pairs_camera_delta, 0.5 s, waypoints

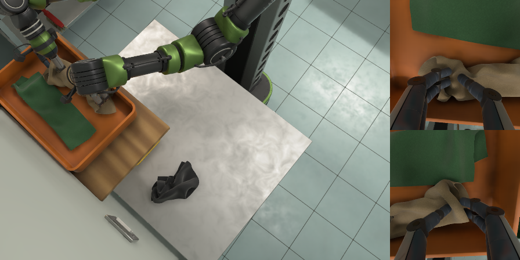R -429 -198 1047, -8 37 93, -75 -63 19, 16, tips 0 -15 146, 12 17 146, -12 19 146. L -297 -103 1031, 1 30 95, -75 -63 20, 11, tips 0 13 146, 12 -15 147, -12 -15 147. Base. Camera 2141, 0 -28 -96

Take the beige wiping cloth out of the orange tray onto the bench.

R: position x=+1 y=+2 z=-1 grip=-16 thumb thumb_x=+0 thumb_y=+9 thumb_z=-1 index index_x=+0 index_y=-9 index_z=+0 middle middle_x=+0 middle_y=-7 middle_z=+0 | L: position x=-2 y=-2 z=+2 grip=-11 thumb thumb_x=+0 thumb_y=-11 thumb_z=-1 index index_x=+0 index_y=+9 index_z=-1 middle middle_x=+0 middle_y=+11 middle_z=-1
